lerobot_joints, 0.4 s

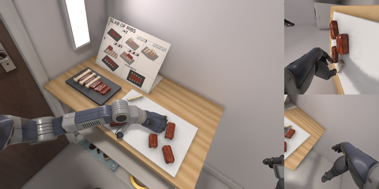R joints 76 71 -48 105 68 -99 12, 445 -390 261, 0 0 -100, 100 0 0, 96, tips 15 -12 123, 21 106 124, 4 106 125, -13 107 122, -28 104 102. L joints 22 31 -62 89 33 -43 -68, 557 -48 51, 76 -5 -64, 4 100 -3, 11, tips 15 -28 124, 15 -65 125, 7 -44 74, -10 -41 66, -21 -38 59. Torso joints 528. Base. Camera 155 -128 669, 59 29 -75, 56 -82 12
{"right_j1.pos": 76.0, "right_j2.pos": 70.6, "right_j3.pos": -47.6, "right_j4.pos": 105.3, "right_j5.pos": 67.7, "right_j6.pos": -98.5, "right_j7.pos": 12.0, "right_grip.pos": 100, "right_thumb_x.pos": 14.9, "right_thumb_y.pos": -12.0, "right_thumb_z.pos": 123.1, "right_index_x.pos": 21.1, "right_index_y.pos": 105.6, "right_index_z.pos": 124.2, "right_middle_x.pos": 4.0, "right_middle_y.pos": 106.3, "right_middle_z.pos": 125.3, "right_ring_x.pos": -12.5, "right_ring_y.pos": 106.7, "right_ring_z.pos": 121.6, "right_little_x.pos": -28.1, "right_little_y.pos": 104.4, "right_little_z.pos": 102.2, "left_j1.pos": 22.1, "left_j2.pos": 31.0, "left_j3.pos": -62.4, "left_j4.pos": 89.4, "left_j5.pos": 33.3, "left_j6.pos": -43.1, "left_j7.pos": -67.7, "left_grip.pos": 12, "left_thumb_x.pos": 14.6, "left_thumb_y.pos": -27.9, "left_thumb_z.pos": 124.1, "left_index_x.pos": 15.3, "left_index_y.pos": -65.0, "left_index_z.pos": 125.1, "left_middle_x.pos": 6.5, "left_middle_y.pos": -43.7, "left_middle_z.pos": 74.2, "left_ring_x.pos": -10.2, "left_ring_y.pos": -40.6, "left_ring_z.pos": 65.7, "left_little_x.pos": -21.4, "left_little_y.pos": -38.5, "left_little_z.pos": 59.1, "t1.pos": 528.3, "forward.pos": 0.0, "left.pos": 0.0, "turn_left.pos": 0.0}

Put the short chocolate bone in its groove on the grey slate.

{"right_j1.pos": 76.0, "right_j2.pos": 70.6, "right_j3.pos": -47.6, "right_j4.pos": 105.3, "right_j5.pos": 67.7, "right_j6.pos": -98.5, "right_j7.pos": 12.0, "right_grip.pos": 100, "right_thumb_x.pos": 14.9, "right_thumb_y.pos": -12.0, "right_thumb_z.pos": 123.1, "right_index_x.pos": 21.1, "right_index_y.pos": 105.6, "right_index_z.pos": 124.3, "right_middle_x.pos": 3.9, "right_middle_y.pos": 106.3, "right_middle_z.pos": 125.3, "right_ring_x.pos": -12.6, "right_ring_y.pos": 106.7, "right_ring_z.pos": 121.6, "right_little_x.pos": -28.1, "right_little_y.pos": 104.3, "right_little_z.pos": 102.2, "left_j1.pos": 22.5, "left_j2.pos": 31.0, "left_j3.pos": -62.4, "left_j4.pos": 89.5, "left_j5.pos": 33.7, "left_j6.pos": -43.2, "left_j7.pos": -68.1, "left_grip.pos": 12, "left_thumb_x.pos": 14.4, "left_thumb_y.pos": -27.9, "left_thumb_z.pos": 124.2, "left_index_x.pos": 15.4, "left_index_y.pos": -65.5, "left_index_z.pos": 124.9, "left_middle_x.pos": 6.4, "left_middle_y.pos": -43.0, "left_middle_z.pos": 74.1, "left_ring_x.pos": -10.2, "left_ring_y.pos": -40.6, "left_ring_z.pos": 65.9, "left_little_x.pos": -20.8, "left_little_y.pos": -38.7, "left_little_z.pos": 58.5, "t1.pos": 528.2, "forward.pos": 0.0, "left.pos": 0.2, "turn_left.pos": 0.0}
